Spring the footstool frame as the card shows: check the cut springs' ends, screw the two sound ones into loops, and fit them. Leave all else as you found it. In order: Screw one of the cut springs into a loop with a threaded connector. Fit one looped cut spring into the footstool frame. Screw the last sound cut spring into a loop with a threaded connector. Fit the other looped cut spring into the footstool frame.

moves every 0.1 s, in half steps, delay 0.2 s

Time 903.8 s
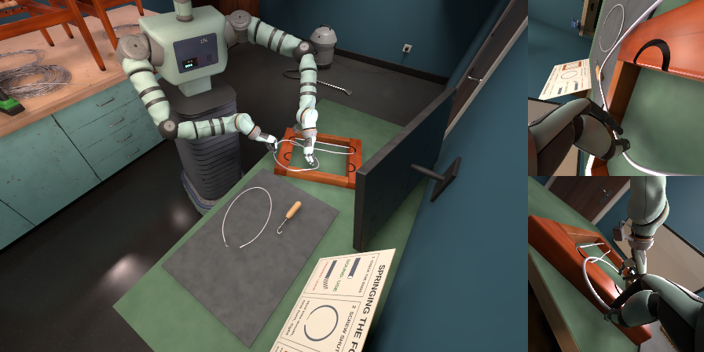C549 R512695463529595491591469472000t513535605i514545606m506538552e407652450 L556696447543589487529500596003t513472604i513450605m505463563e542614535

L524502495500498498500
L535494490
L542488488500500500500
R498488500 L541476491
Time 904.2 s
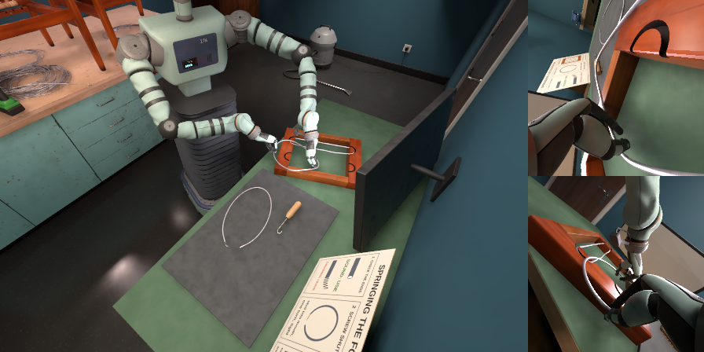C549 R512695463529595491591469472000t513535605i514545606m506538552e407652450 L559699447544589489525500597003t513472604i513450605m505463563e540616533

R502478499 L535466492
R514474491501498502500 L539462493e463448431
R527476484502496507500 L543460492
R534482479502496507500 L536474494
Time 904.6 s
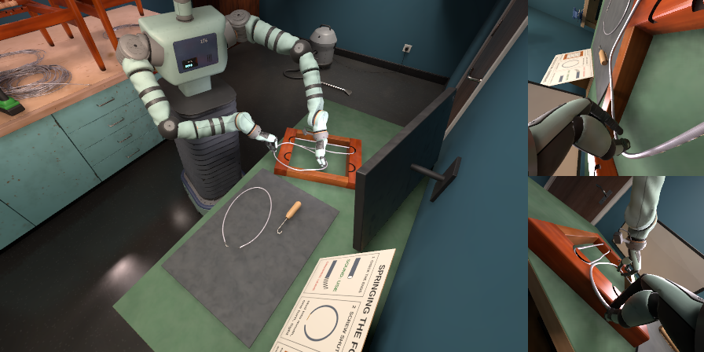C549 R512693463529595491591469472000t513535605i514545606m506538552e408651449 L569696444543589489525500597003t513472604i513450605m505463563e536606521

R536490480501496504500 L530486495t499501501
R533494481501496504500 L528494494
R531494483501496504500 L527494498
R517496488 L514494501
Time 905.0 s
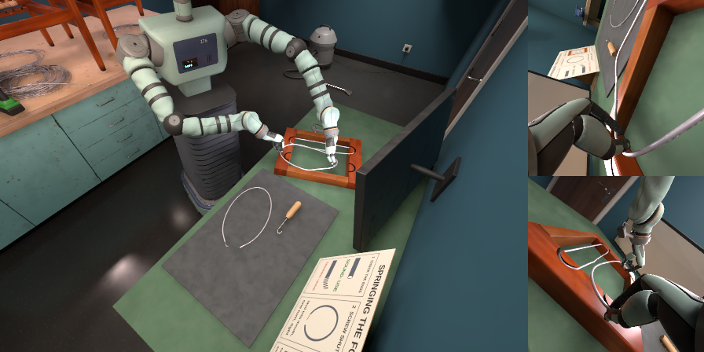C549 R520691458525597493593474474000t513535605i514545606m506538552e416644448 L578690442543589489525500597003t513472604i513450605m505463563e531604513

L501496502
R496496501
Lt499499499
hold
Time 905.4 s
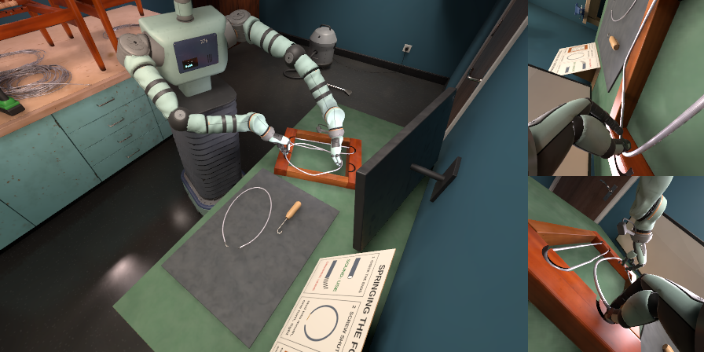C549 R525690456523597494594476476000t513535605i514545606m506538552e420640449 L582690441544589489525500597004t513473605i513450605m505463563e530609513

Ri510459468
L497496505
L497494505
hold
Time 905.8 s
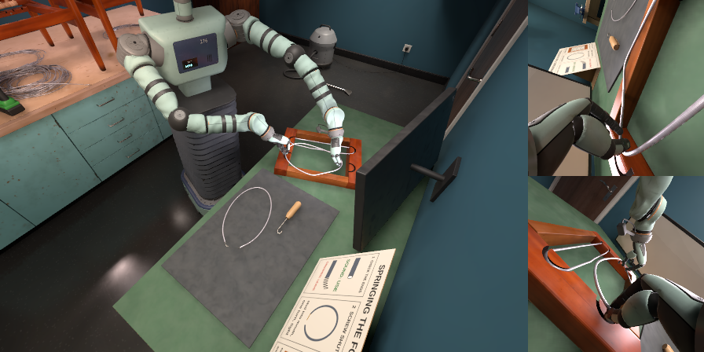C549 R524690456523597494594476476000t513536604i514545606m506538552e420640449 L582690441544589489525500597003t513472604i513450605m505463563e530609513

L497494503t498501500
hold
hold
hold
R496496501 L495496503
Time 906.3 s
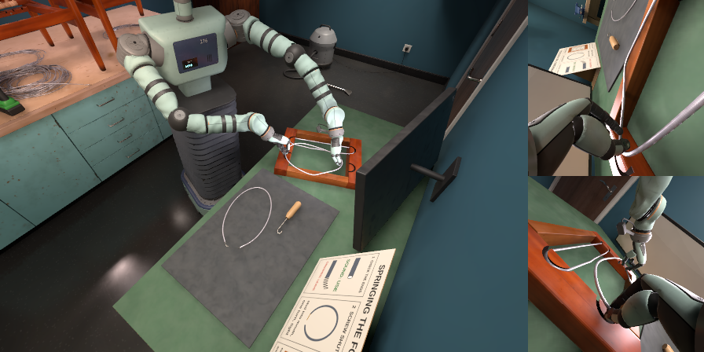C549 R524690456523597494594476476000t513536604i514545606m506538552e420640449 L582690441544589489525500597003t512472604i513450605m505463563e530608513

R493496502 L493496504 B501501500
R491496504 L490496508 B503501500
R490496506 L489496510 B504501500
R488498507 L486496507 B506502500
R486496509 L485494511 B507503500
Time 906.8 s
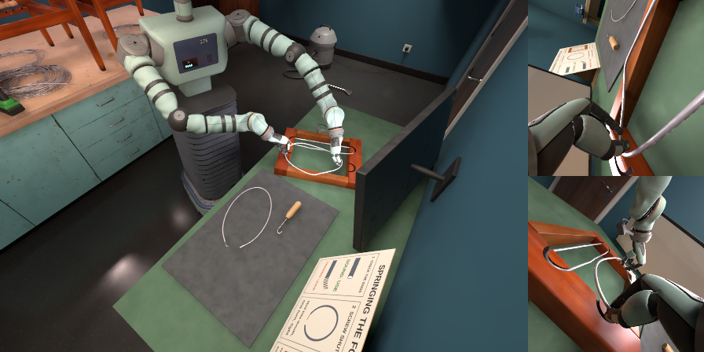C549 R524690456523597494594476476000t513536604i514545606m506538552e420641448 L582690442544589489525500597003t512472604i513450605m505463563e532607513

R483496510e492500492 L483496512 B508503500
R481498512 L480496514t500500501 B509503500
R478496513 L478496515 B511504500
R476496515 L475496517 B512504500
